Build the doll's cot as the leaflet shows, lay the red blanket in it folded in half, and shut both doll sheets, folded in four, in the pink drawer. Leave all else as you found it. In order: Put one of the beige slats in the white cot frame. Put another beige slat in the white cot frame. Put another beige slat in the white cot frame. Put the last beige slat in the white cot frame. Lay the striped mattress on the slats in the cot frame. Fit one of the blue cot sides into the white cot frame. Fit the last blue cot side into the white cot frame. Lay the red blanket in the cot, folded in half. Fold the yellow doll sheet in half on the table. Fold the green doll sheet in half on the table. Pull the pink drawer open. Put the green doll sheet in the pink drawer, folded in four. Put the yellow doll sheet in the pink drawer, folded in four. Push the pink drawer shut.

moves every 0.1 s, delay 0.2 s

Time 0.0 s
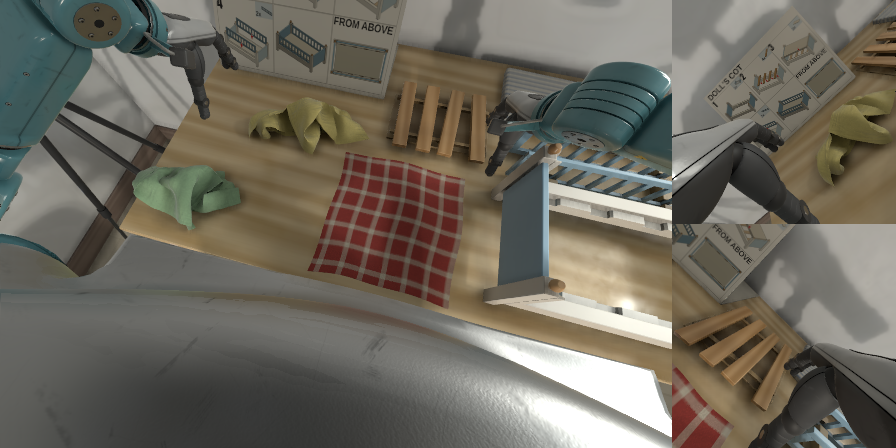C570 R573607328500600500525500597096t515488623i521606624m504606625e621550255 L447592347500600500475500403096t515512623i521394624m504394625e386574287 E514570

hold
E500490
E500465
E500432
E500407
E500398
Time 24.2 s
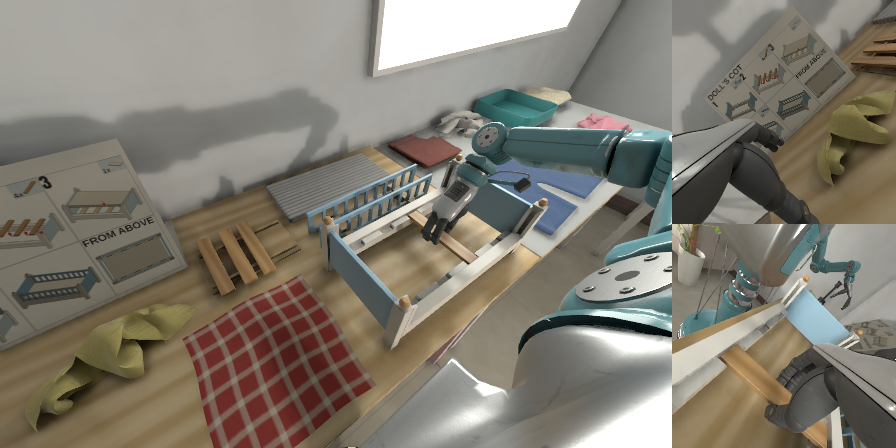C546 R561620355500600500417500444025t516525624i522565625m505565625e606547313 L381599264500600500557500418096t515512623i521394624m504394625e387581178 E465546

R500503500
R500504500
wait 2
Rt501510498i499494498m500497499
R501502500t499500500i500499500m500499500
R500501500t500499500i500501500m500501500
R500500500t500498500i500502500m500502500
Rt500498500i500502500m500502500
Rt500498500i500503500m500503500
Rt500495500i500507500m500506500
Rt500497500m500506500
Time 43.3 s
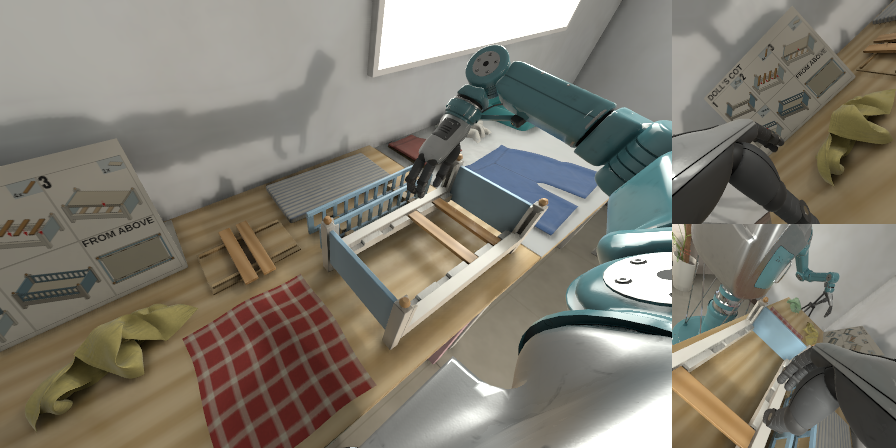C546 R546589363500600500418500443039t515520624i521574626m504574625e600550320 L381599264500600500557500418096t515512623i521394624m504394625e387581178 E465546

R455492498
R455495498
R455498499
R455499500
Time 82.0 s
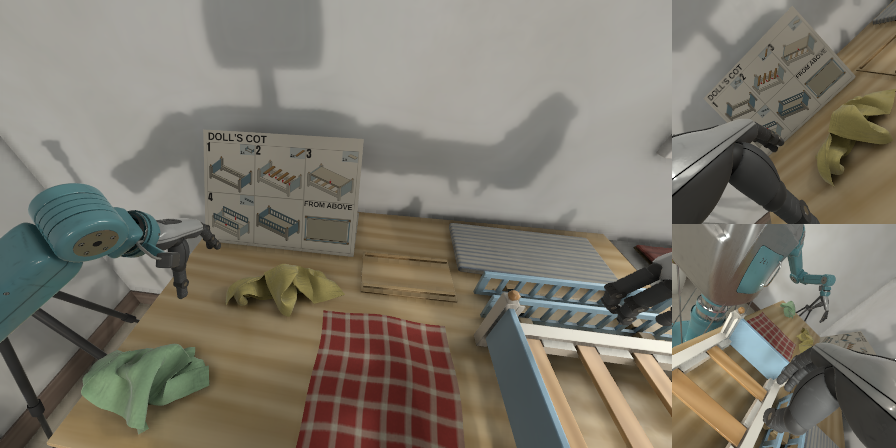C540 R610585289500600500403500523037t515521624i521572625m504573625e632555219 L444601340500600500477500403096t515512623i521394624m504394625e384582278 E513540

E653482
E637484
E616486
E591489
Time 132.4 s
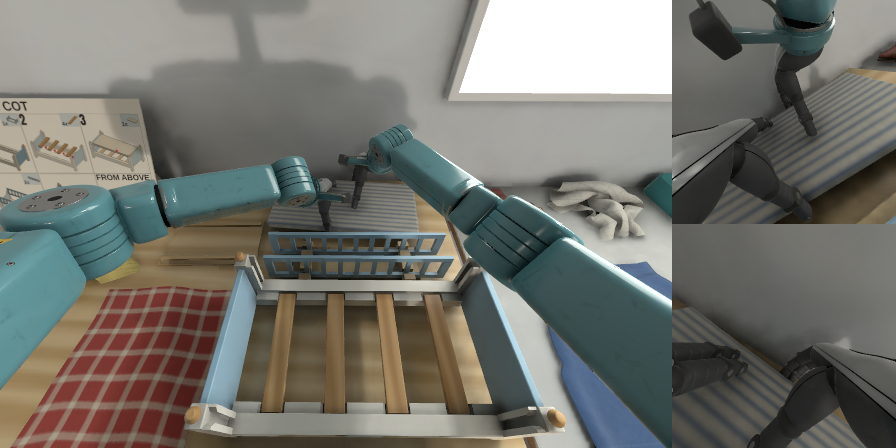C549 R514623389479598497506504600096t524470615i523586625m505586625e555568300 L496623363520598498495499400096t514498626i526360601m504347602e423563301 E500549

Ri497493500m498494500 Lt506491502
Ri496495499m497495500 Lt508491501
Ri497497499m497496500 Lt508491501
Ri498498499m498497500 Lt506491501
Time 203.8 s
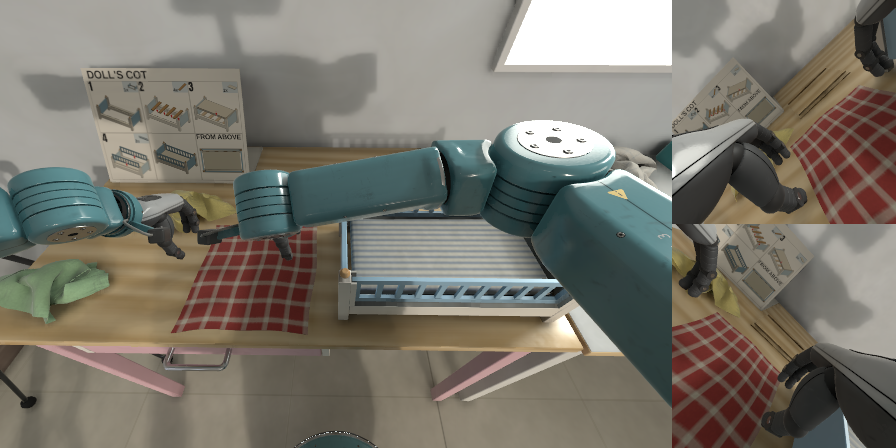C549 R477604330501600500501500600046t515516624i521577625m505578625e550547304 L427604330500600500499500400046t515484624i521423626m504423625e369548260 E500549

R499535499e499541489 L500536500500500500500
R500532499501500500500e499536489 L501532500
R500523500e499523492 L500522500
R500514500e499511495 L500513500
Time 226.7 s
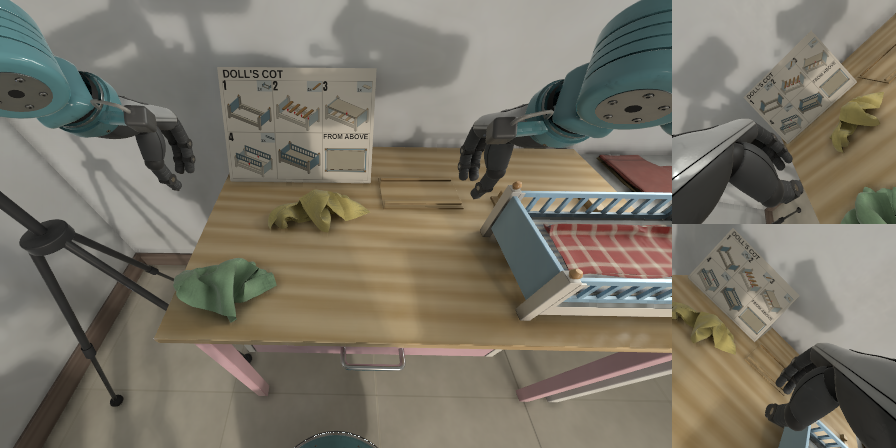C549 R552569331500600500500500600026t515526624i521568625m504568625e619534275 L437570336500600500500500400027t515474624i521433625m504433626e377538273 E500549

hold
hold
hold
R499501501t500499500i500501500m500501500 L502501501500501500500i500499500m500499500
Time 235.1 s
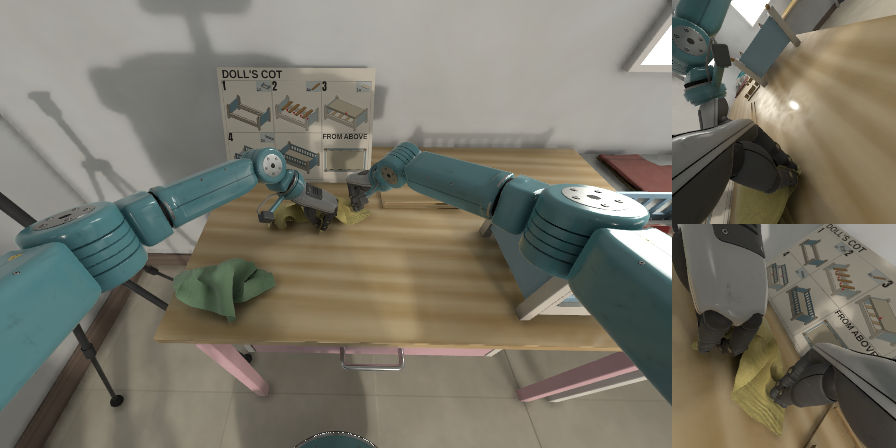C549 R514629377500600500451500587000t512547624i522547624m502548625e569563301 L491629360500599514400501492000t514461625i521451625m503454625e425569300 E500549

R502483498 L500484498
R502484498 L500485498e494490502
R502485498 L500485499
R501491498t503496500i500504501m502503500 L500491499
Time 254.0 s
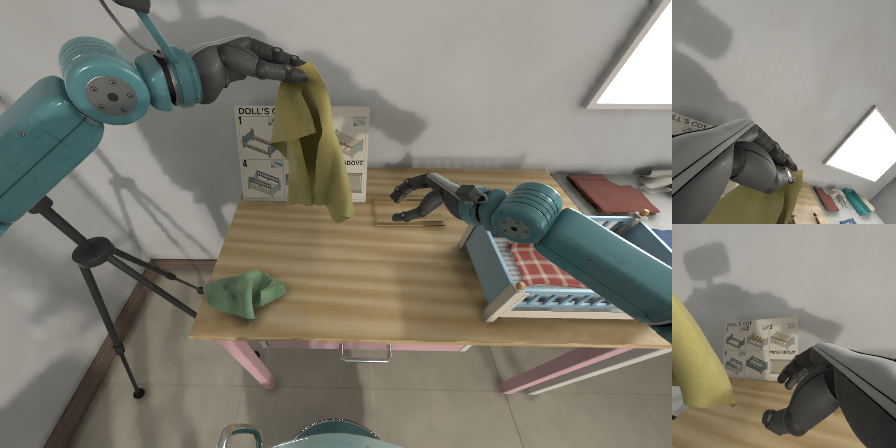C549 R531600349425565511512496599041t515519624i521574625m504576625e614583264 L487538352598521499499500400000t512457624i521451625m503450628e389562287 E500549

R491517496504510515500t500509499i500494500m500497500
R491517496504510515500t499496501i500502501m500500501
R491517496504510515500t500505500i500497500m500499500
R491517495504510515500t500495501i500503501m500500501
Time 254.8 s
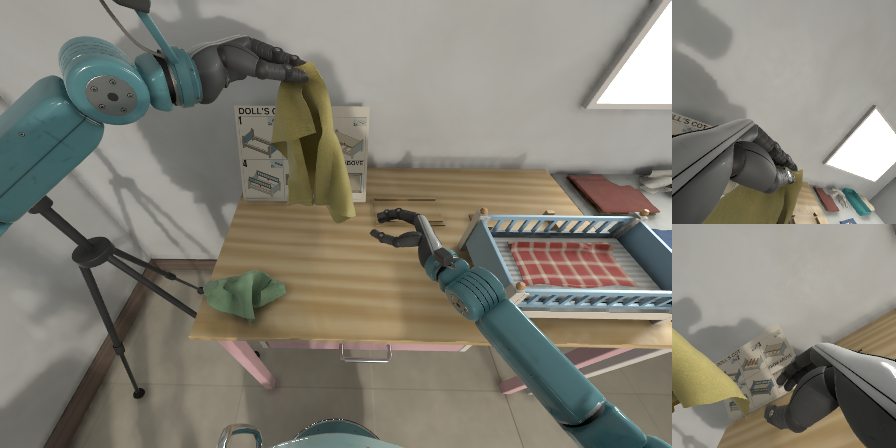C549 R523613346412522542543497590034t515523624i521572626m504573626e589611240 L487538352598521499499500400000t512457624i521451625m503450628e389562287 E500549

hold
hold
hold
hold
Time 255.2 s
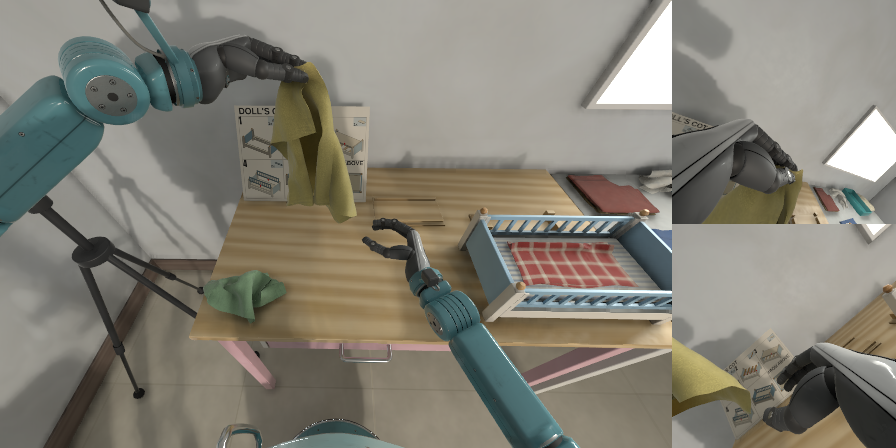C549 R520617345414509550551500586036t515521625i521572625m504573626e576616233 L487538352598521499499500400000t512457624i521451625m503450628e389562287 E500549

hold
hold
Re506498503
Re509497505
Re510497505
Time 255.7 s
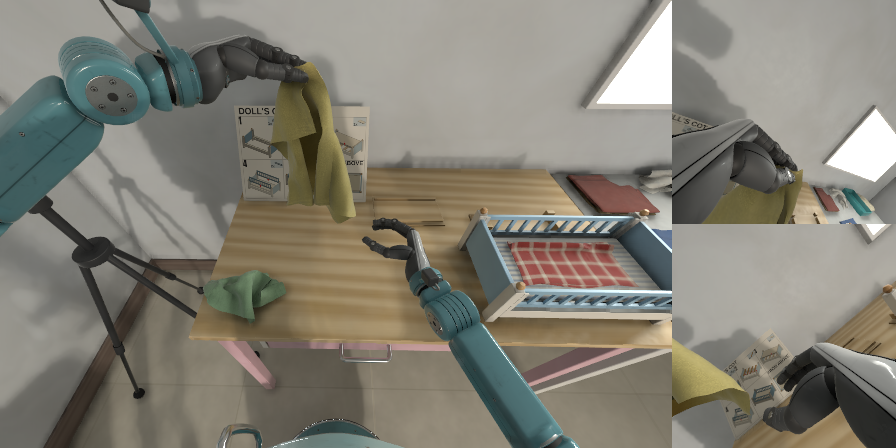C549 R520617345414509550551500586036t515521625i521572625m504573626e576616233 L487538352598521499499500400000t512457624i521451625m503450628e389562287 E500549

Re510497505
Re510497506
Re510496506
R499500500e510496507
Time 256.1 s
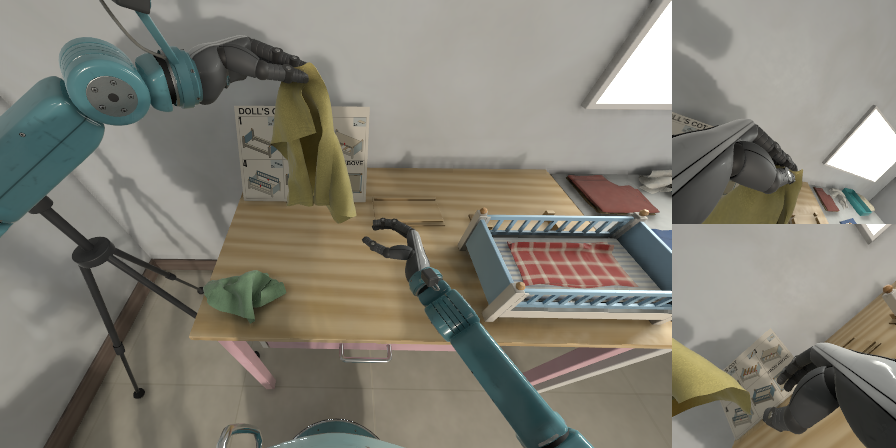C549 R520617345414510550551500586036t515521625i521572625m504573626e580615235 L487538352598521499499500400000t512457624i521451625m503450628e389562287 E500549

R494498503501502501500e498500506
R487497506501504502500
R482496508501505502500
R481496508501506501500
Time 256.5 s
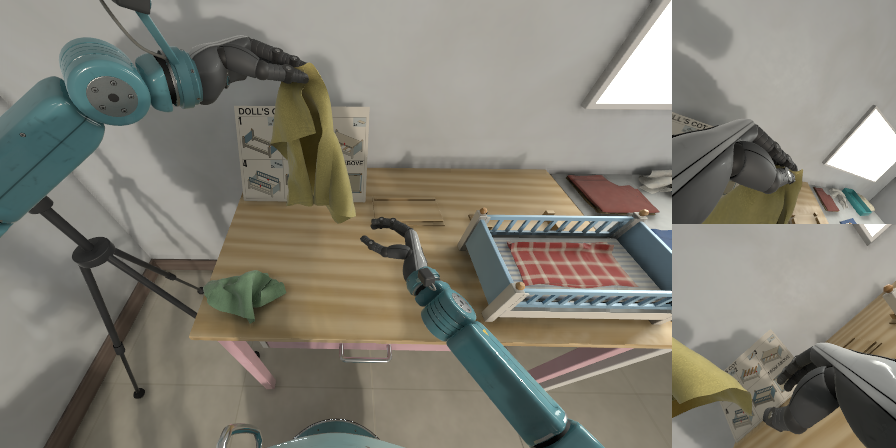C549 R519617346415508552552500585036t515521625i521572625m504573626e582614237 L487538352598521499499500400000t512457624i521451625m503450628e389562287 E500549

R483496508501505501500e471505503
R485498508500504501500e477503505
R486499509
R487500509
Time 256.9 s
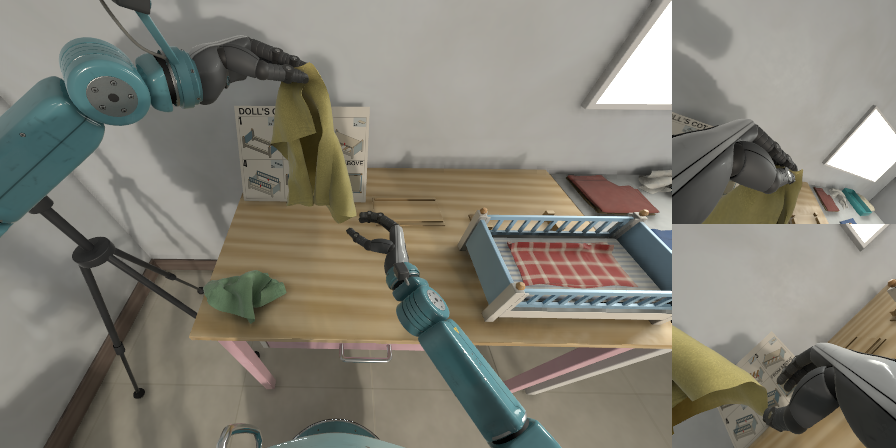C549 R512615349419506558558500582036t515521625i521572625m504573626e570617238 L487538352598521499499500400000t512457624i521451625m503450628e389562287 E500549

R487501509
R488500509
R488500509
R488501508
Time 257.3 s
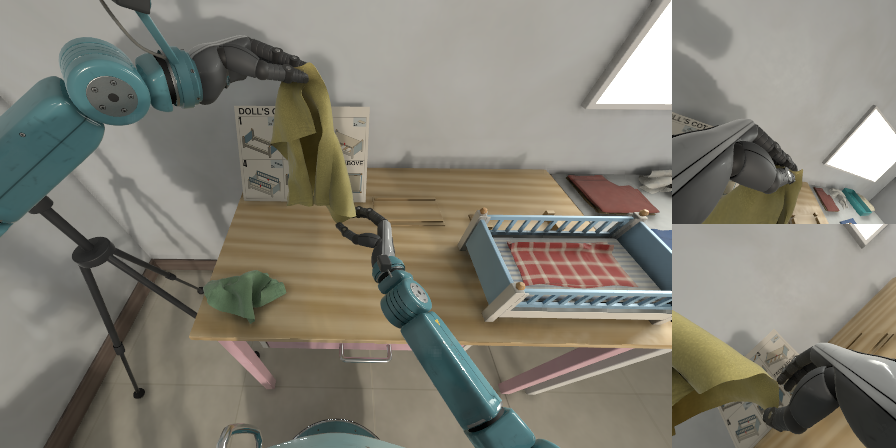C549 R506615353420506559559500581036t515521625i521572625m504573626e563617241 L487538352598521499499500400000t512457624i521451625m503450628e389562287 E500549

R492501505
R497500502
hold
R500500500
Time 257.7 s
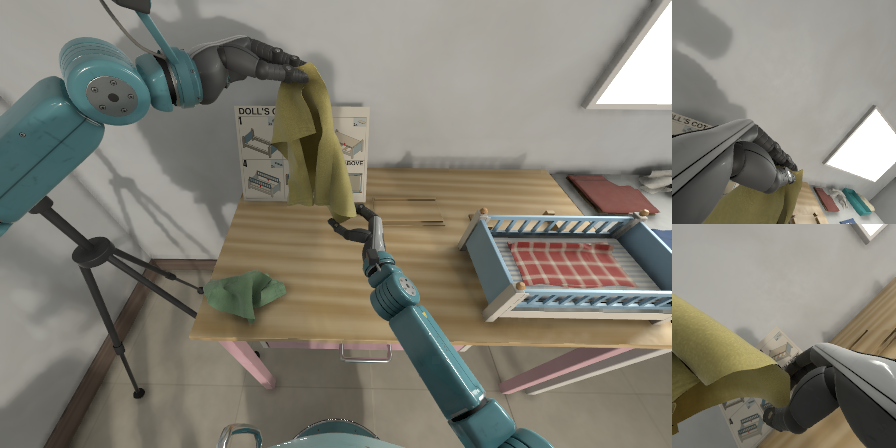C549 R502616356420506559559500581036t515521625i521572625m504573626e558617244 L487538352598521499499500400000t512457624i521451625m503450628e389562287 E500549

hold
Rt500505500i500496500m500495500
Rt500506500m500494500
Ri500495500m500494500
Rt500505500i500495500m500494500
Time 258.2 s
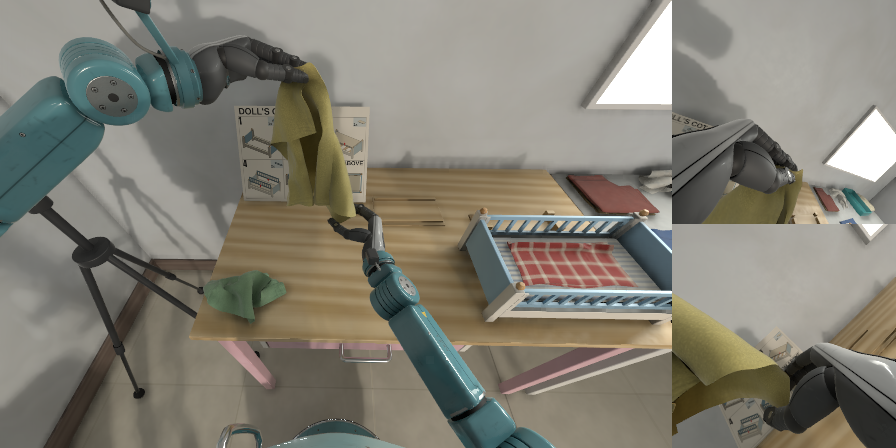C549 R502615356420506559559500581035t515522625i521572625m504572626e558617244 L487538352598521499499500400000t512457624i521451625m503450628e389562287 E500549

Rt500504500i500495500m500494500
Rt500504500i500495500m500494499
Rt499504500i500495500m500494499
Rt499505500i500495500m500494500
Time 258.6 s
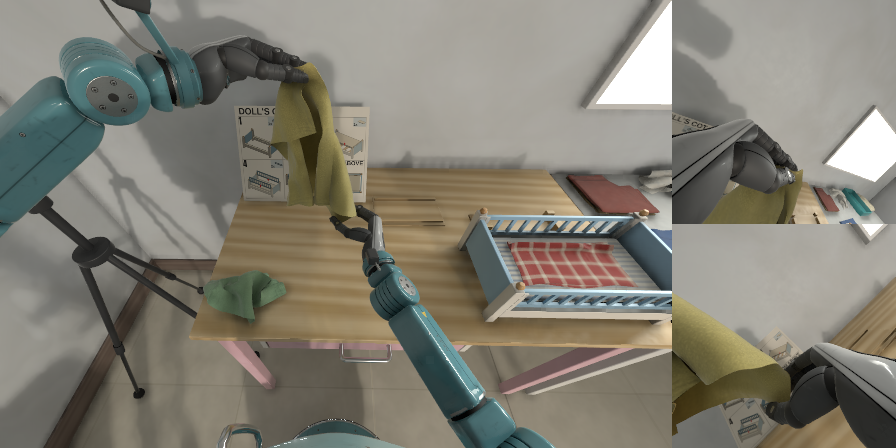C549 R502615356420506559559500581019t516529625i521565625m504563626e558617244 L487538352598521499499500400000t512457624i521451625m503450628e389562287 E500549

Rt500505500i500495500
Rt500505500i500495500m500495500
Rt500505500i500495500m500494500
Rt500505500i500495500
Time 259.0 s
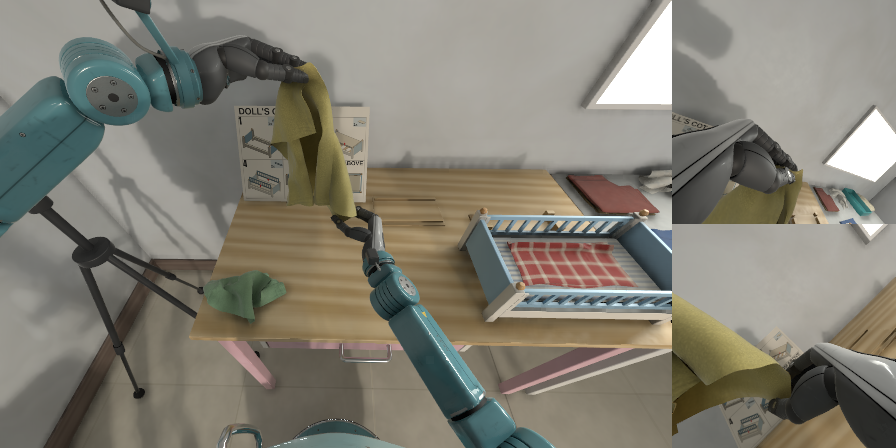C549 R502615356420506559559500581008t515535625i521559625m504556626e558617244 L487538352598521499499500400000t512457624i521451625m503450628e389562287 E500549

Rt500505500i500495500m500495500
Rt500505500i500494500m500494500
Rt500506499i500494499
Rt500507499i500493498
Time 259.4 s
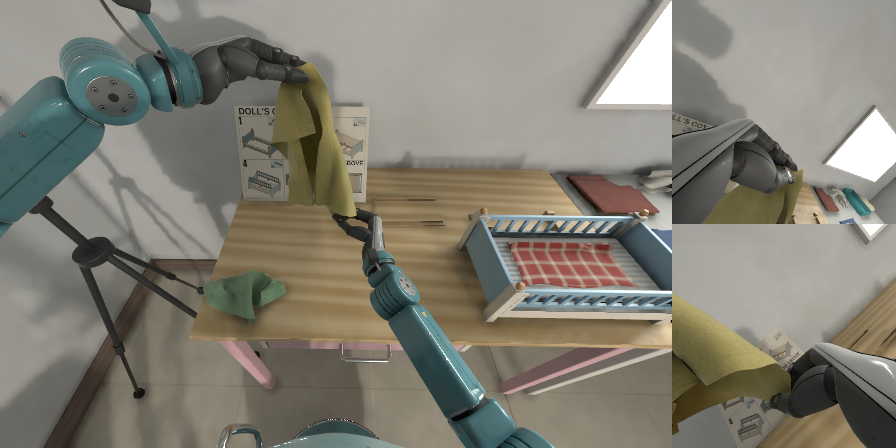C549 R502615356420506559559500581000t515539625i521554626m504551626e558617244 L487538352598521499499500400000t512457624i521451625m503450628e389562287 E500549

Rt500507498i500495499m500497498
Rt501518494i499489496m500493496
Rt503528488i497482492m501489494
Rt503533484i497479490m501488493
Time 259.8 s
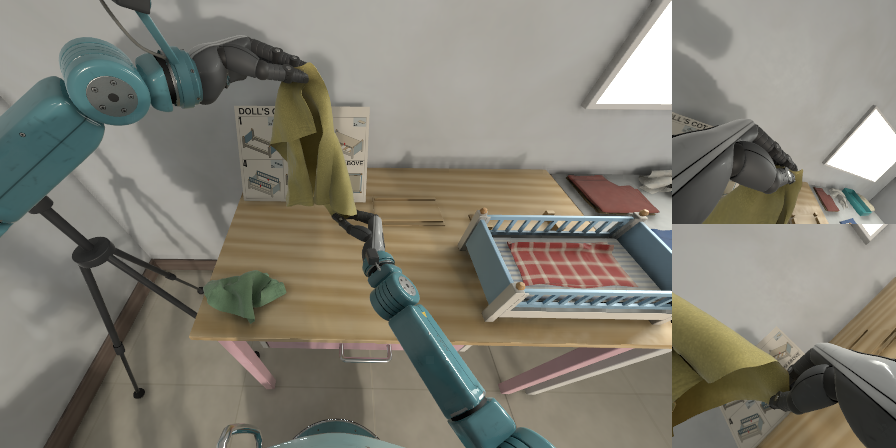C549 R502615356420506559559500581000t515539626i522552626m504549627e558617244 L487538352598521499499500400000t512457624i521451625m503450628e389562287 E500549

hold
hold
hold
Rt503532485
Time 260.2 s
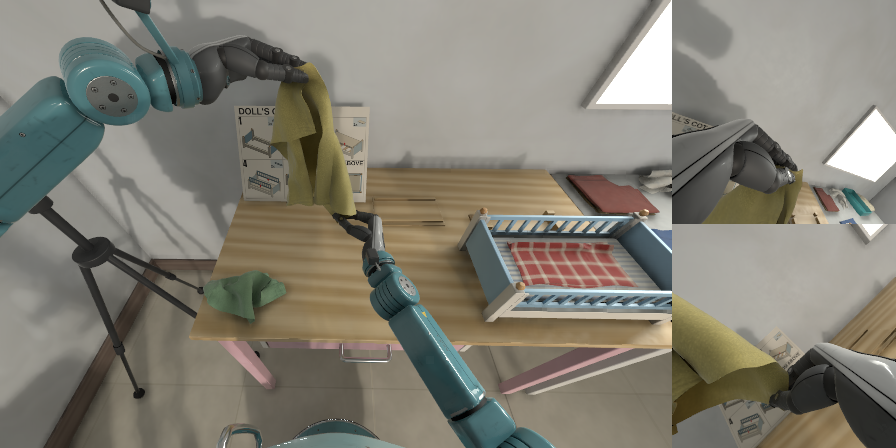C549 R502616356420506559559500581000t516541625i522550626m506546625e558617244 L487538352598521499499500400000t512457624i521451625m503450628e389562287 E500549

hold
hold
hold
hold
hold
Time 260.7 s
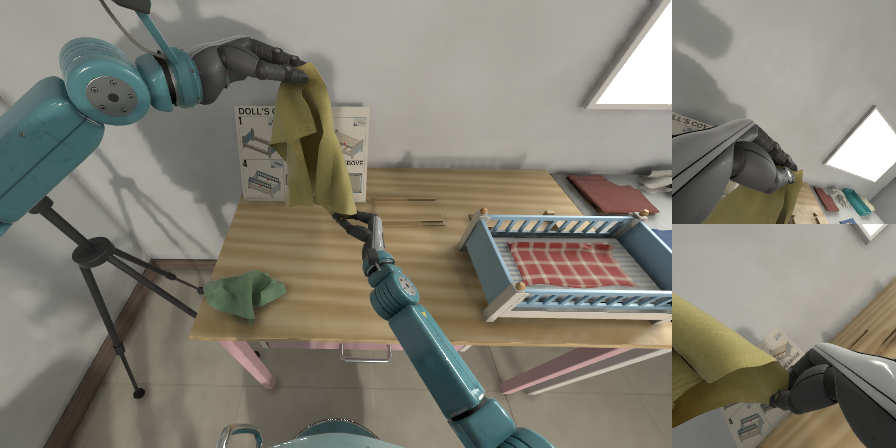C549 R502615356420506559559500581000t516541625i521550626m506546625e558617244 L487538352598521499499500400000t512457624i521451625m503450628e389562287 E500549

hold
hold
hold
hold
hold
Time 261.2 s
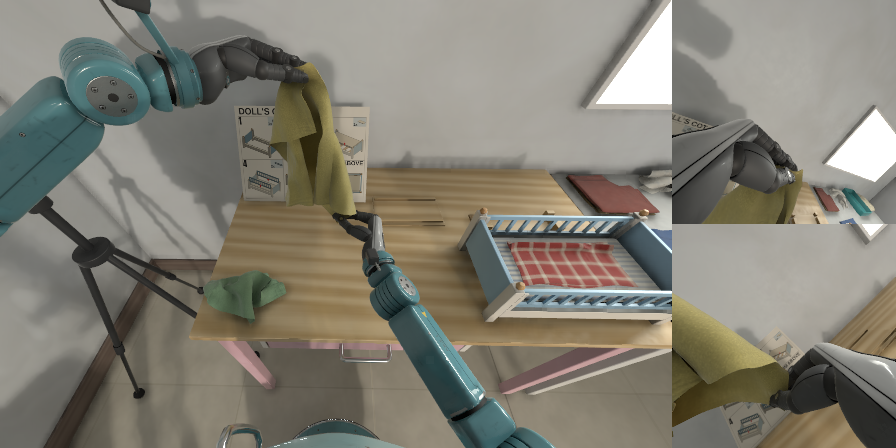C549 R502615356420506559559500581000t516541625i521550626m506546625e558617244 L487538352598521499499500400000t512457624i521451625m503450628e389562287 E500549

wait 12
R508489501498498495500 L492507500
R516480500495495489500 L484513500
R520477499493493486500e574476540 L481516500
R519478499492493486500e563469538 L481516500
R518478499492493486500e552465535 L480516500
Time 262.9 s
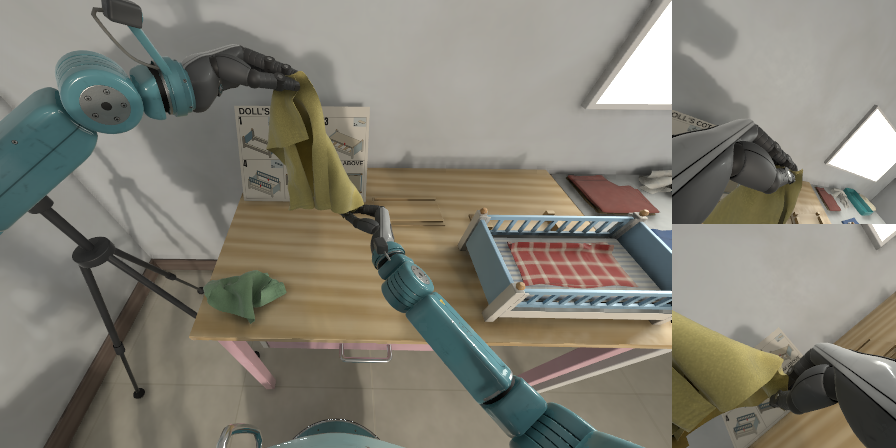C549 R506610356418516555556498583000t516541625i521550626m506546625e571614250 L483542352598521499499500400000t512457624i521451625m503450628e387563284 E500549

R518478499492493486500e544463531 L480516500
R518477499492493486500e538461528 L481517500499500500500
R518477499493493486500e532460525 L482517500
R516476499493493486500 L482518500
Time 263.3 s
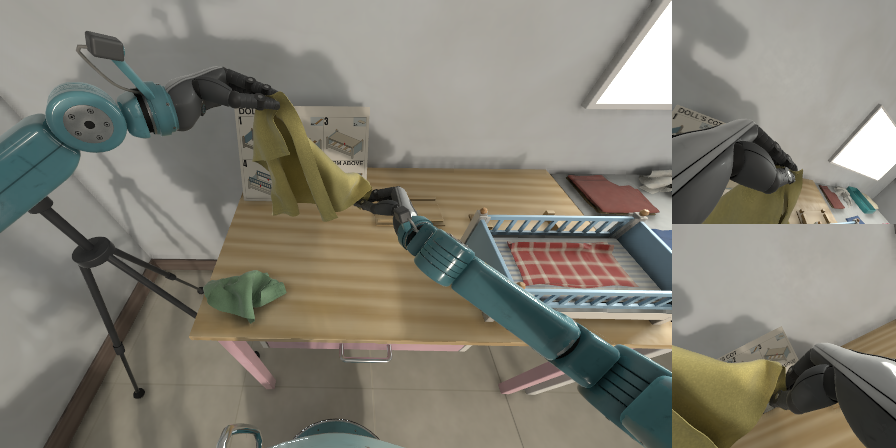C549 R514602355419539544547498588000t516541625i521551626m506546625e593601265 L475548352598521499499500400000t512457624i521451625m503450628e382564278 E500549

R514476500492493486500 L484519500
R512475500493493486500 L485519500
R509476499493493486500 L486520500500500499500
R507477499494493486500 L487521500
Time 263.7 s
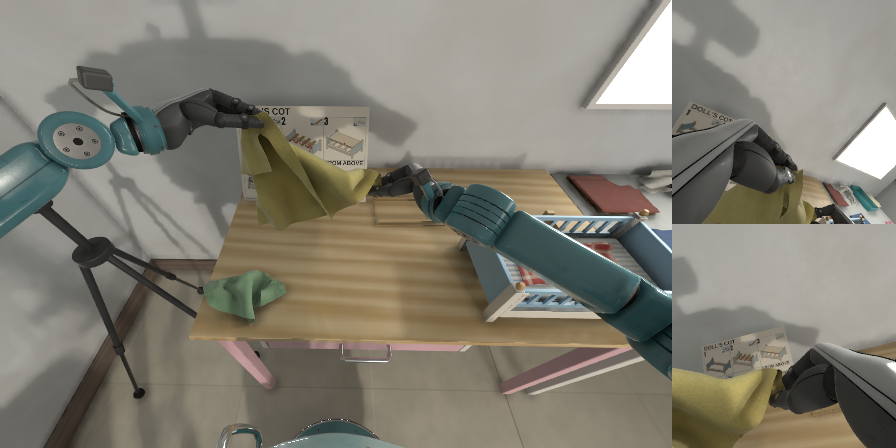C549 R520594355424556534540498592000t516541625i521551626m506546625e604585274 L468555352598521499499500400000t512458624i521451625m503450628e379567272 E500549

R504477499496494485500 L488522500500499499500
R502478499497494485500 L489523500
R500477499496493485500 L490523500500500499500
R500477499496493485500e492472519 L492523500
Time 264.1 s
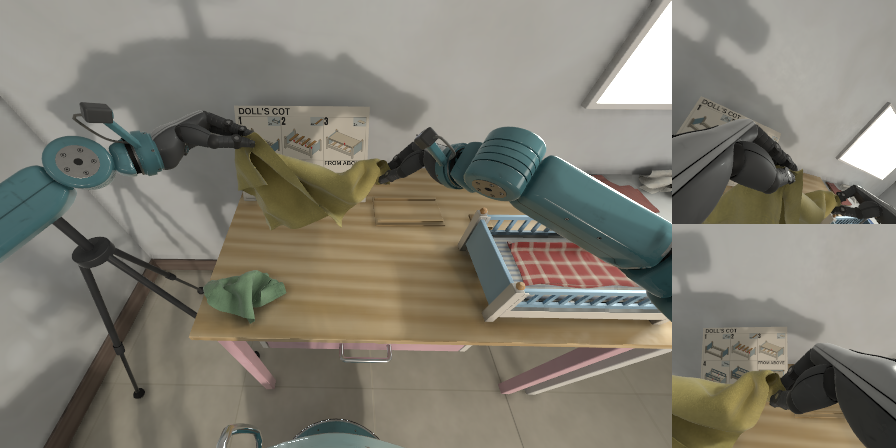C549 R524585354436573522531498595000t516541625i521551626m506546625e607572282 L463564352598520500500499400000t512458624i521451625m503450628e378571268 E500549

R499477499497494485500e490471519 L494524500500500499500
R497477499497494485500 L496524499500500499500
R495478499496493485500 L497524499500500498500
R494478500496493485500 L498524499500500498500
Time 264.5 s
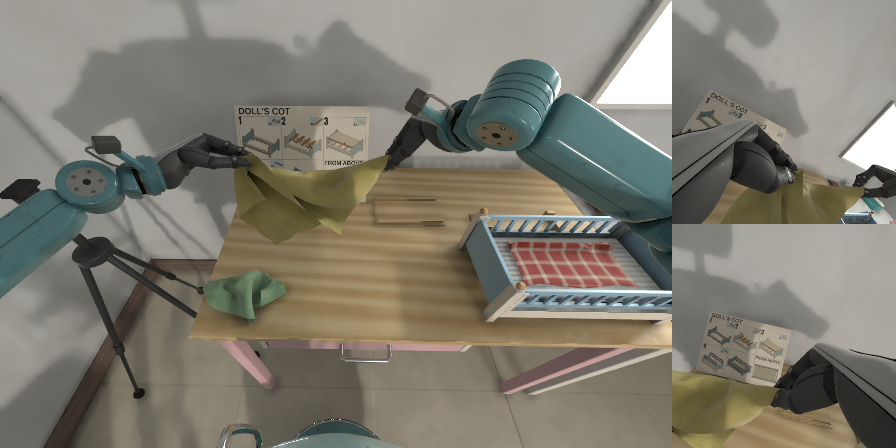C549 R524576353452587512521498598000t516541625i521551626m506546625e603561290 L459574352598519500500500400000t512458624i521451625m503450628e379577264 E500549

R492479500497494485500 L499525499500500498500
R490478499498495484500 L501524498500500498500
R487478499498496484500 L503524498500500498500
R484478500499497483500 L505525498500500498500
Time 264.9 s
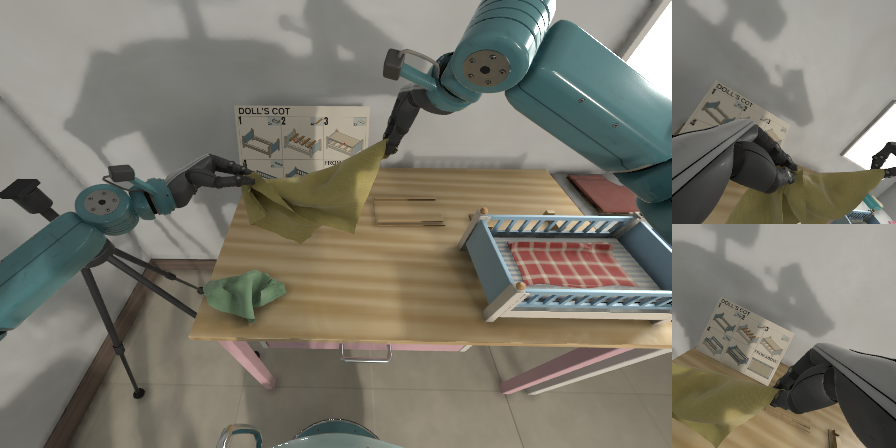C549 R522566352473596503510499599000t516541625i521551626m506546625e595550297 L458585351599516500500500400000t512458624i521451625m503450628e382584261 E500549

R482479500499497483500 L506525498500500497500
R481480500500497484500 L507525498
R480480499500497484500e465466505 L508524498500500498500e513514496
R479480500500497483500e464461501 L508524497500500498500e514513496
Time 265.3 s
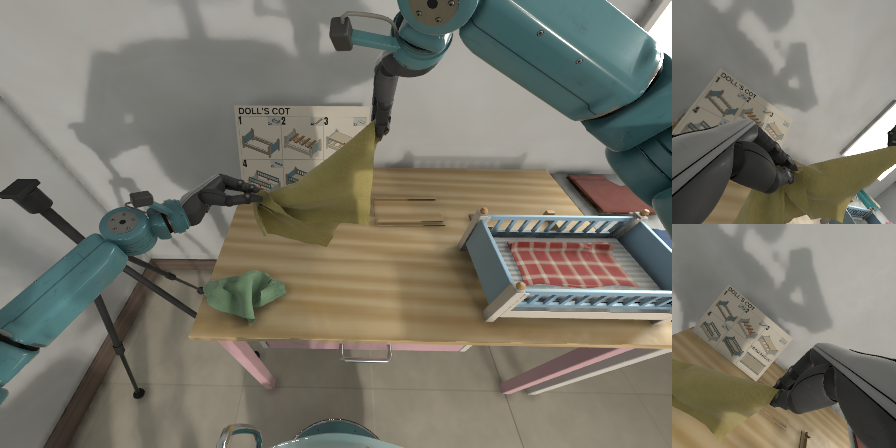C549 R516557352498600500505500600000t516541625i521551626m506546625e582538304 L460595351599512500500499400000t512458624i521451625m503450628e388592259 E500549

R480481500500497484500e465463498 L506523497500500498500e515514496
R487488500500498491500e478478498 L504515498500500498500e510509497
R496496500500500497500 Le503503499
hold
